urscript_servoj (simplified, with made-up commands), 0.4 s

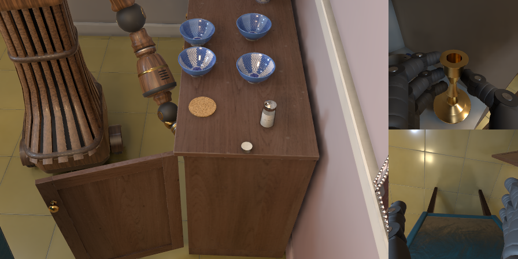R joints 26 0 88 0 -114 -90, 578 -237 326, 0 0 -100, 0 100 0, 126, tips 0 -75 145, 23 74 147, 0 74 147, -23 74 147. L joints -3 19 49 44 28 76, 518 528 116, 88 41 -24, 42 -91 0, 18, tips 0 18 144, 23 -23 147, 0 -18 146, -23 -14 146. Torso joints 618. Camera 1303 355 1236, -64 11 -76, 18 98 -1
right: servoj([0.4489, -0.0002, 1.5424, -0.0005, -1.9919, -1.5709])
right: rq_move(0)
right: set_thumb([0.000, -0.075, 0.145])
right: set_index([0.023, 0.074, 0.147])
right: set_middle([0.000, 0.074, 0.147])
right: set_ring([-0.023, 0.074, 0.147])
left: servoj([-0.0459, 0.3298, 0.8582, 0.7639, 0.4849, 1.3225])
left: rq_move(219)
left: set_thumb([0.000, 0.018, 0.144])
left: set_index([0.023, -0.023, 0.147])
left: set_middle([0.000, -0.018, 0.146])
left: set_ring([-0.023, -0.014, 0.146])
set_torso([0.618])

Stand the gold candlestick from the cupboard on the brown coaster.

right: servoj([0.4479, 0.0005, 1.5443, 0.0007, -1.9921, -1.5707])
left: servoj([-0.0639, 0.3305, 0.8909, 0.7885, 0.4752, 1.2910])
left: rq_move(250)
left: set_thumb([0.000, 0.003, 0.138])
left: set_index([0.023, -0.013, 0.144])
left: set_middle([0.000, -0.011, 0.144])
left: set_ring([-0.023, -0.006, 0.143])
